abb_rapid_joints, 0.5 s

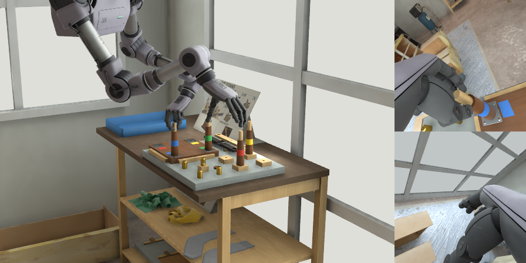R joints 22 -10 96 -10 -81 -1, 586 -210 1235, 0 0 -100, 100 0 0, 96, tips 15 -12 123, 26 105 124, 5 106 125, -16 106 122, -40 102 103. L joints -29 40 108 71 -86 -112, 168 366 1032, 1 0 -100, 46 89 0, 22, tips 17 -28 124, 22 -66 125, 5 -63 125, -12 -43 55, -28 -40 51. Torso joints 791. Base. Camera 1163 -1990 1716, -34 90 -27, 94 35 0
T_ROB_R: MoveAbsJ [22.3,-10.2,96.0,-9.9,-81.3,-1.1], vmax, fine, tool0;
T_ROB_R: g_MoveTo 96.0;
T_ROB_R: Set_thumb [15.0,-12.0,123.1];
T_ROB_R: Set_index [25.9,105.4,124.4];
T_ROB_R: Set_middle [5.0,106.3,125.3];
T_ROB_R: Set_ring [-16.1,106.2,121.7];
T_ROB_R: Set_little [-39.7,102.0,103.2];
T_ROB_L: MoveAbsJ [-29.4,39.7,107.8,70.6,-86.4,-112.0], vmax, fine, tool0;
T_ROB_L: g_MoveTo 21.6;
T_ROB_L: Set_thumb [17.4,-28.1,124.3];
T_ROB_L: Set_index [22.2,-66.5,125.2];
T_ROB_L: Set_middle [5.0,-62.9,125.3];
T_ROB_L: Set_ring [-11.8,-42.9,55.4];
T_ROB_L: Set_little [-27.7,-39.8,51.1];
Set_torso [790.7];
Set_base [0.0,0.0,0.0];

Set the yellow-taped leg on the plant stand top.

T_ROB_R: MoveAbsJ [22.3,-10.2,96.1,-9.9,-81.3,-1.1], vmax, fine, tool0;
T_ROB_L: MoveAbsJ [-37.8,64.0,110.6,93.8,-46.6,-78.1], vmax, fine, tool0;
T_ROB_L: g_MoveTo 47.5;
T_ROB_L: Set_thumb [15.5,-15.1,124.4];
T_ROB_L: Set_index [23.6,-81.2,125.2];
T_ROB_L: Set_middle [5.0,-78.9,125.3];
T_ROB_L: Set_ring [-11.6,-40.0,64.4];
T_ROB_L: Set_little [-27.4,-37.2,58.1];
